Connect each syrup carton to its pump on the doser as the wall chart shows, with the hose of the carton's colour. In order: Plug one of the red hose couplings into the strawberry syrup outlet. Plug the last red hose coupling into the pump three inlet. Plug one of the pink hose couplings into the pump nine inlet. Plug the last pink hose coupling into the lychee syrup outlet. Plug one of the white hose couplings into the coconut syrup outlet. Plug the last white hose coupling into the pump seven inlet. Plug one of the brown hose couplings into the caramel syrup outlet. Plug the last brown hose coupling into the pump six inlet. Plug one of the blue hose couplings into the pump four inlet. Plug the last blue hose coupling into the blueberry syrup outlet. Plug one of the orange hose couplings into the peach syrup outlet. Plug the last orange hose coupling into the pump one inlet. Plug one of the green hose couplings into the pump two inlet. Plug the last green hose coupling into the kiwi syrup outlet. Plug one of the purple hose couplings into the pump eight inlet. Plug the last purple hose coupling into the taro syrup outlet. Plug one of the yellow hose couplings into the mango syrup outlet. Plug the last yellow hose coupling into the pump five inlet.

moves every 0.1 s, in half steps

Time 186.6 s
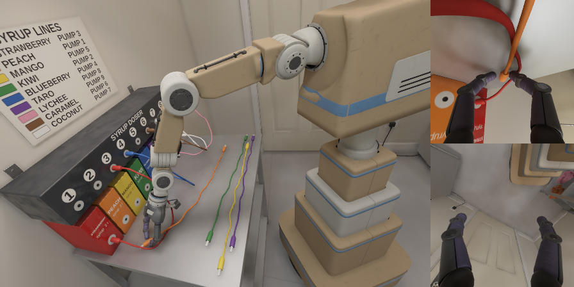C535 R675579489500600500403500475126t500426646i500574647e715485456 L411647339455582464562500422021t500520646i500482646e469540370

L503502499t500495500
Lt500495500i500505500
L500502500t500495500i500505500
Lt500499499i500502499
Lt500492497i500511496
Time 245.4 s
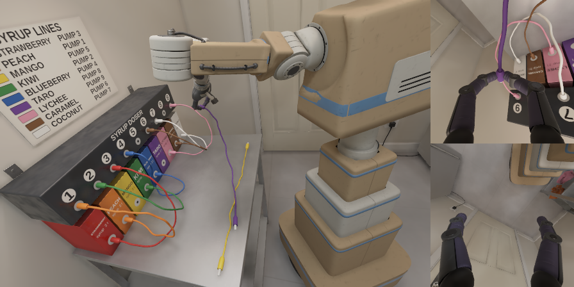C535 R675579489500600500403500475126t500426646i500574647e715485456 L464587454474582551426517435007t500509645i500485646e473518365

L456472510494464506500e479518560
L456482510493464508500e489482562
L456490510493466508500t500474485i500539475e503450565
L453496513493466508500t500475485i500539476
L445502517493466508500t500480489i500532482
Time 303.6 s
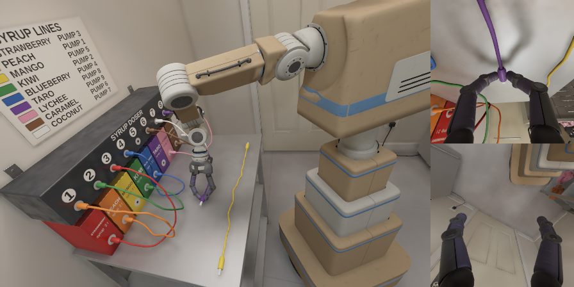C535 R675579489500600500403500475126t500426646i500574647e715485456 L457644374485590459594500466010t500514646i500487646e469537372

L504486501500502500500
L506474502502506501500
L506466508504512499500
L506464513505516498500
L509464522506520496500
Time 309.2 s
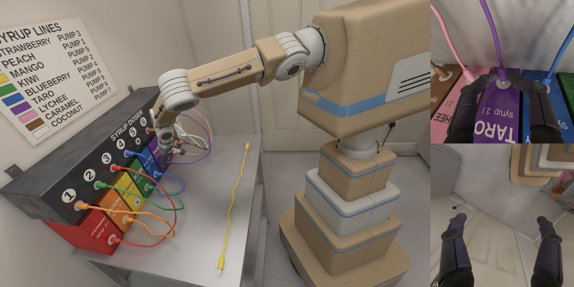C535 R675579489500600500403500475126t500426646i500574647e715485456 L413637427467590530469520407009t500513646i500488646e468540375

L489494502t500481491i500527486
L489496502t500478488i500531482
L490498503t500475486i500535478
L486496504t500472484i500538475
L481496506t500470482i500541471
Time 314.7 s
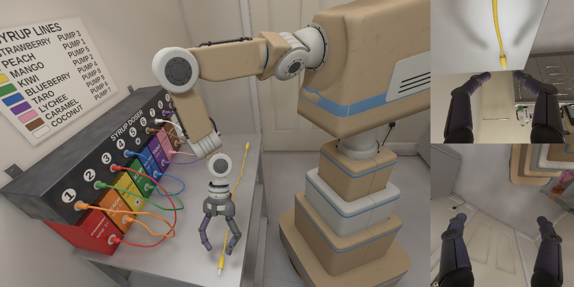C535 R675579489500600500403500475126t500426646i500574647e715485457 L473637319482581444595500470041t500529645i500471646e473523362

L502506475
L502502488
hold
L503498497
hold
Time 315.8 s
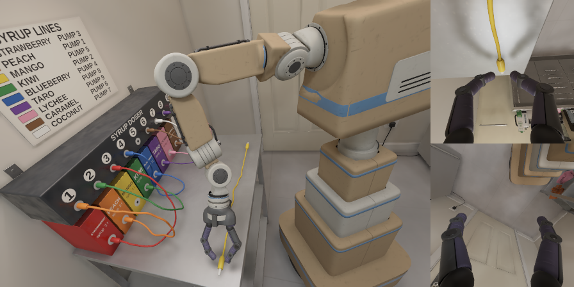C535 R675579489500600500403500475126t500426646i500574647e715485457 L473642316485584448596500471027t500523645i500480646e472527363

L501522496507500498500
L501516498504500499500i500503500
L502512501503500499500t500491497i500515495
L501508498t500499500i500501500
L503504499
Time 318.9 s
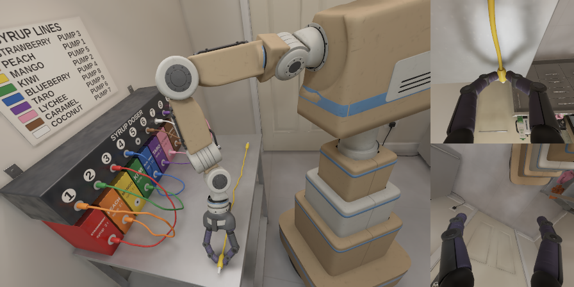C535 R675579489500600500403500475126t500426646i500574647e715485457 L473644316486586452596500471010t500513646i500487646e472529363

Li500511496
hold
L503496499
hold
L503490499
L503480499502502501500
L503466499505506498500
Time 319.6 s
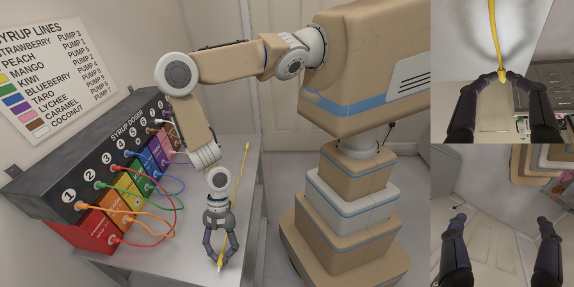C535 R675579489500600500403500475126t500426646i500574647e715485457 L473642316485587453595500470010t500513646i500487646e472527362

L498454499508512496500
L490450511513518494500
L481448525517524493500t500492497i500512495
L472452543520528492500
L465454562519532494500t500490496i500514494
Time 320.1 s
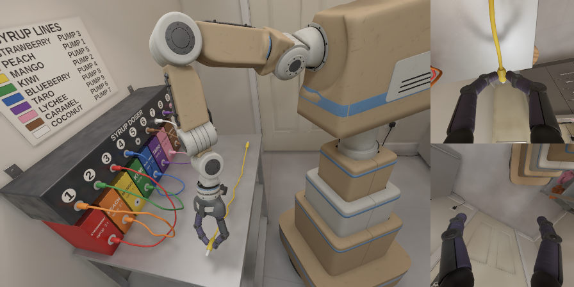C535 R675579489500600500403500475126t500426646i500574647e715485457 L469631322483592465589499454010t500513646i500487646e478511360

L463458574518534498500t500488495i500517493
L466462579518536502500t500487494i500519491
L473470577517536506500t500485493i500521490
L482476570514534507500t500484493i500523489e516476503
L492480559514534509500
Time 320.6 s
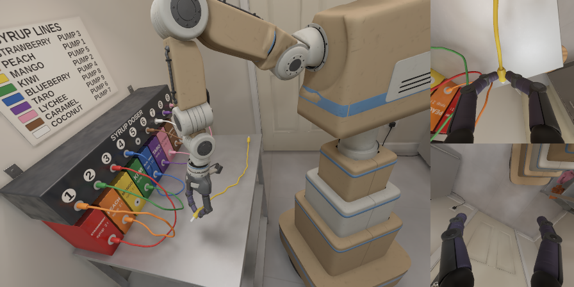C535 R675579489500600500403500475126t500426646i500574647e715485456 L460622344472595488567510427009t500512646i500487646e484500361

L498484552515534512500
L504488542515534512500
L510492537515534512500
L511494534517534512500t500486494i500521490
L508496531515534512500t500491496i500514494
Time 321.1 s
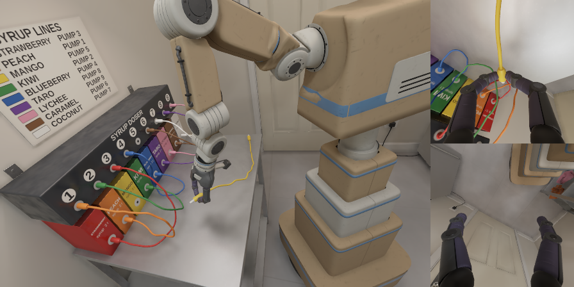C535 R675579489500600500403500475126t500426646i500574647e715485456 L461620355462592511540527412009t500512646i500487646e488499354

L502496530513534511500t500493497i500512496
L494496530511534510500t500491496i500514494
L476496532509536512500t500493497i500511496
L456496535503536510500
L439496536497534508500
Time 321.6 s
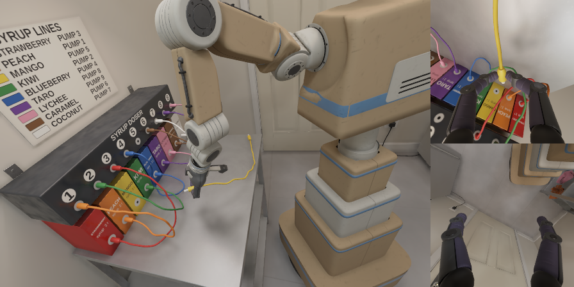C535 R675579489500600500403500475126t500426646i500574647e715485456 L454619365460587529507535406010t500513646i500487646e489503350

L427498534491530507500
L422502530488526511500
L421506525484522509500
L424512518482518509500t500491497i500513495
L426518512480516510500t500489496i500516494
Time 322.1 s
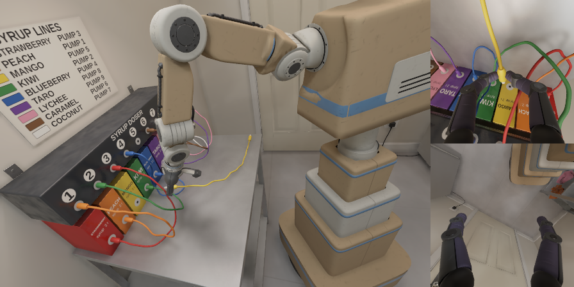C535 R675579489500600500403500475126t500426646i500574647e715485456 L433622371460588526484522404010t500513646i500487646e482507357

L427526508476514513500t500488495i500518492
L431532503476514513500t500486494i500521491
L432538500476512513500t500484493i500523489
L436540496479510512500t500484492i500524488
L444538495481508510500
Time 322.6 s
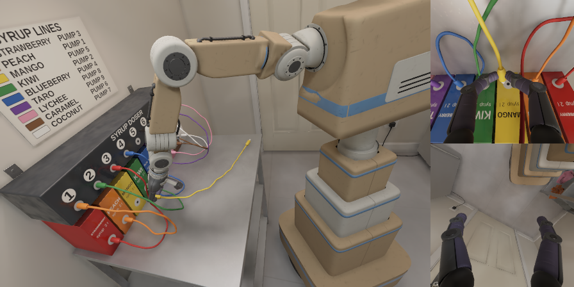C535 R675579489500600500403500475126t500426646i500574647e715485456 L414632372454588514472500404009t500512646i500487647e474519364

L453532496486506510500
L463522497491504507500
L475510498
L488504498497500501500t500487494i500521490
L496500499t500491496i500514494
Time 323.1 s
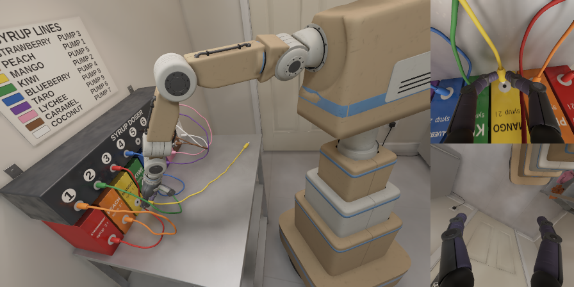C535 R675579489500600500403500475126t500426646i500574647e715485456 L406637371452587510469493405009t500512646i500487647e471528366

L498498499t500493497i500512495
hold
hold
hold
hold
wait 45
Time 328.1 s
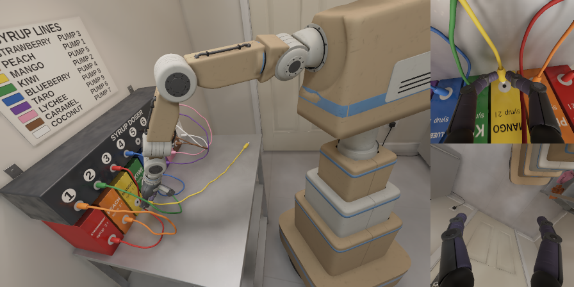C535 R675579489500600500403500475126t500426646i500574647e715485456 L406637371451587510469493405010t500513646i500486647e471529366

L491496501498502495500
L480494502496504488500t500488495i500518492
L478494503t500485493i500522489
L480494503i500523489
L483496505
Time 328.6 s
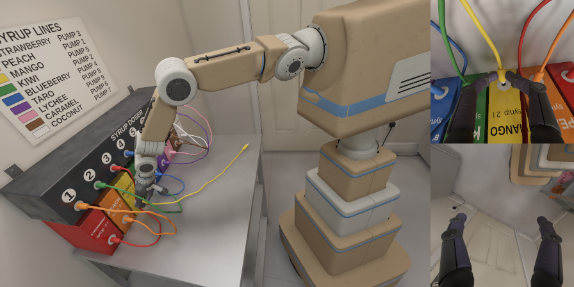C535 R675579489500600500403500475126t500426646i500574647e715485456 L402637372456590509467493406009t500512646i500487646e470532368

L483496505
L484496503
L486496504
L486496504t500484493i500525488
L486496504t500481490i500529484
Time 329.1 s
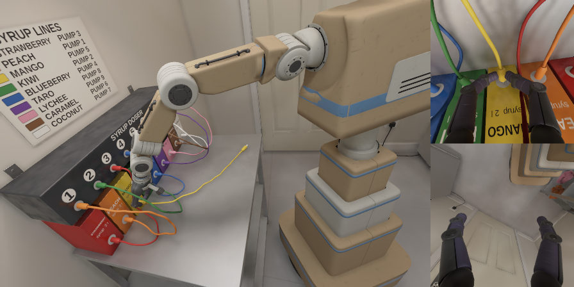C535 R676579489500600500403500475126t500426646i500574647e715485456 L397637373457590509467493406009t500512645i500487646e470535369

L491498501t500478489i500533481
L489496502t500475486i500537477
L484496503t500473484i500540473
L479498505t500470481i500544469
L474498508t500471482
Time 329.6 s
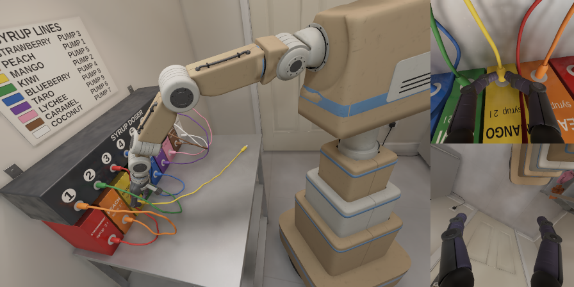C535 R676579489500600500403500475126t500426646i500574647e715485456 L396637373457590508467493406007t500511645i500487646e469537370

L471498509
L479500505
hold
L488498504
L496496501
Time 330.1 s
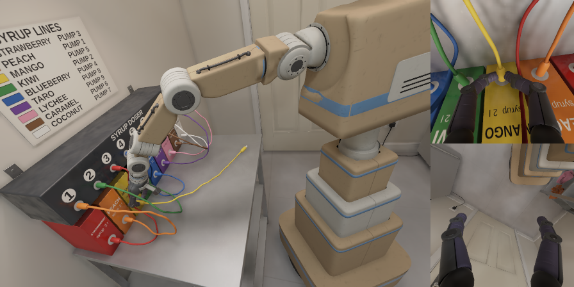C535 R676579489500600500403500475126t500426646i500574647e715485456 L395637373457590509467493406007t500510644i500487646e469539370

L503496499
L509496499
L509496499
hold
hold
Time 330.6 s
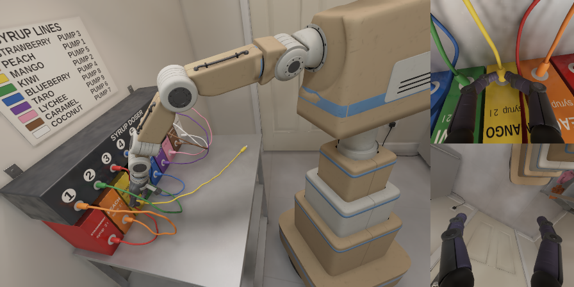C535 R675579489500600500403500475126t500426646i500574647e715485456 L395637373456589509467493406007t500511645i500487646e469536369

L507494498i500543470
L509492499t500481490i500532481
L514486496501502498500t500502498i500506495
L522478497501504498500t500517501i500487500
L537466496501508498500t500518501i500482501
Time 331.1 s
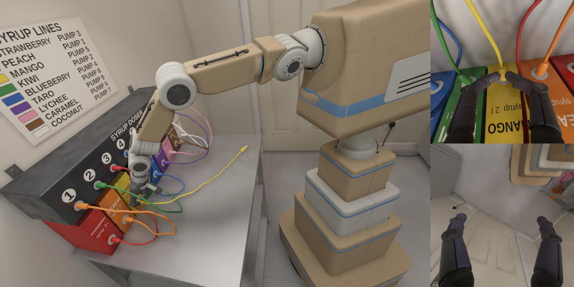C535 R675579489500600500403500475126t500426646i500574647e715485456 L397635373456589509466493406010t500515644i500489644e470533368

L547462498503514499500t500516502i500480503
L560464498506518496500t500506501i500491501
L572466500506522496500
L579470498506524494500
L582472495506526494500t500499500
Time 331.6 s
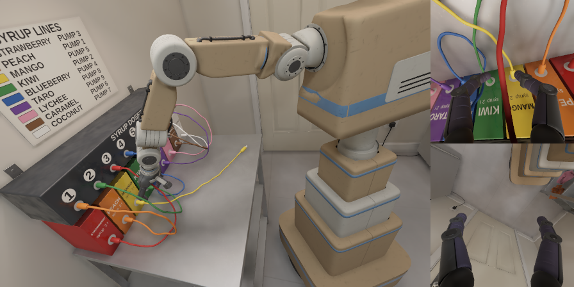C535 R675579489500600500403500475126t500426646i500574647e715485456 L413627374461590519451497413043t500530646i500471647e474518364

L584476491506526494500
L583482487506526496500
L581486482506524496500
L584490479506524494500
L583492476505524493500
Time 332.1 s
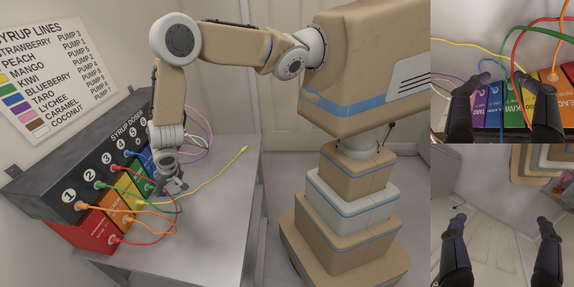C535 R675579489500600500403500475126t500426646i500574647e715485456 L435623371470590531433503426042t500530646i500471647e479509360

L583494476504526495500
L585494475504526495500
L592496473504528495500
L600498476504532495500
L599498484504536495500
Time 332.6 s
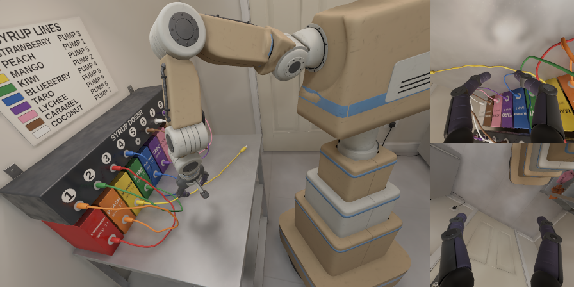C535 R675579489500600500403500475126t500426646i500574647e715485456 L458622365482590540417508445043t500530646i500471647e481508357

L591498500503536497500
L580498520503538497500
L561496543503540499500
L547494565504540499500
L534494584504538501500
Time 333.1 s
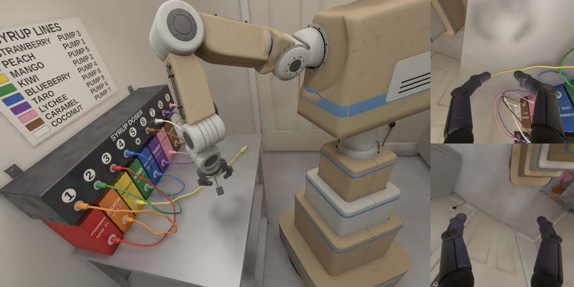C535 R675579489500600500403500475126t500426646i500574647e715485456 L476622371496589545404509473042t500529646i500471647e480507361

L525496598503538503500
L522498605503538503500
L524500606505536504500
L532506602508536503500
L542512597508536503500
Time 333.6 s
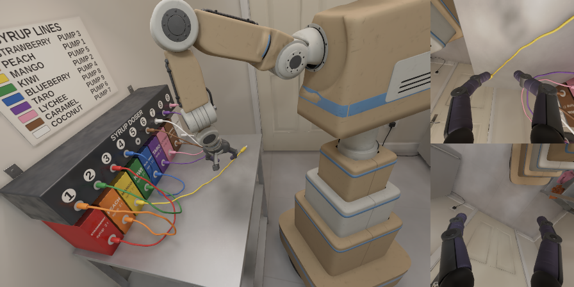C535 R675579489500600500403500475126t500426646i500574647e715485456 L484623401511588547401507511042t500529646i500471647e478505369

L552518594508536503500
L559520586508536503500
L559524580510536501500
L554526574510536501500
L543526566510534501500
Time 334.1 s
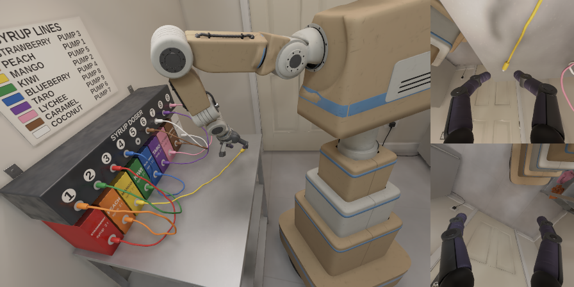C535 R675579489500600500403500475126t500426646i500574647e715485456 L497629422524584548409503540042t500529646i500471647e472518372

L530526559511532500500
L514524551509526499500
L504524544504518499500
L500518530503510499500
L500512519
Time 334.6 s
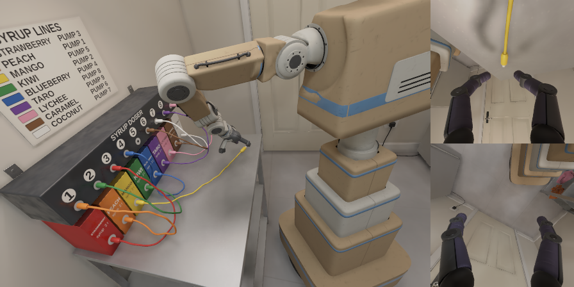C535 R675579489500600500403500475126t500426646i500574647e715485456 L502636437536581547421500561042t500529646i500471647e469533373

L500504506
L502500501
hold
hold
hold
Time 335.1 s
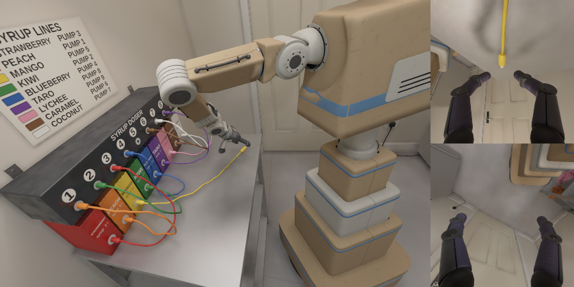C535 R675579489500600500403500475126t500426646i500574647e715485456 L502637439536581547421500562042t500529646i500471647e468535374

L502510501491502507500t500495500i500510500
L504522501482502515500
L504524501482502515500t500494500i500505500
L504522501485502512500t500494500i500504500
L502520501490500509500t500499500i500502500
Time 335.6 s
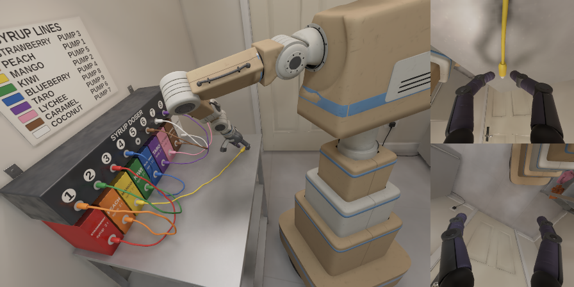C535 R675579489500600500403500475126t500426646i500574647e715485456 L502644439529589536422500563026t500522646i500479647e468542375

L503516499t500493497i500512496
L501512496497500503500t500499500i500501500
L501508496t500493498i500508497
L501504498500500500500t500489497i500514495
Lt500501501i500496502
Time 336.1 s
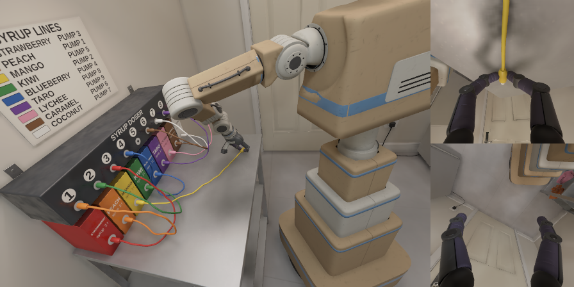C535 R675579489500600500403500475126t500426646i500574647e715485456 L502647439527590534422500563011t500515644i500488644e468546376

Lt500504502
L503498499t500505502i500492503
Lt500503501i500498501
Lt500496501i500504501
Li500505500
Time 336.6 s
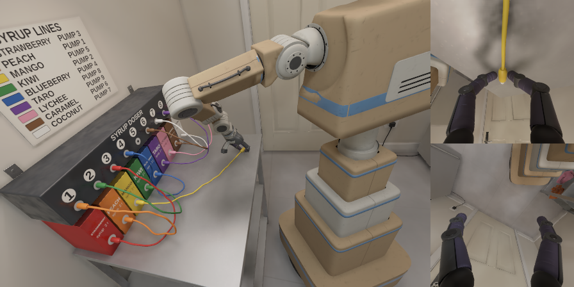C535 R675579489500600500403500475126t500426646i500574647e715485456 L502646439527590534422500563016t500516646i500484647e468546376

Lt500495500i500505500
Lt500496500i500501500
Lt500493497i500510496
Lt500487494i500519491
Lt500483492i500525487
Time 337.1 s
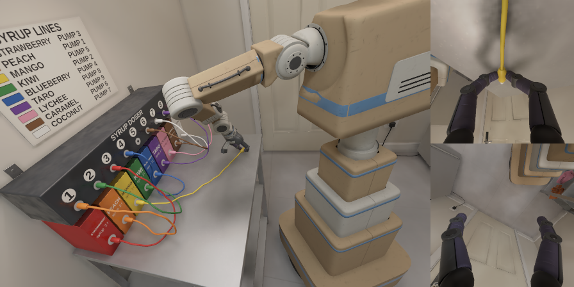C535 R675579489500600500403500475126t500426646i500574647e715485456 L502646439527590534422500563010t500513646i500487646e468546376

Lt500484493
hold
Li500524489
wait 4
L501498496
L501494496
L501490496t500487494i500520491
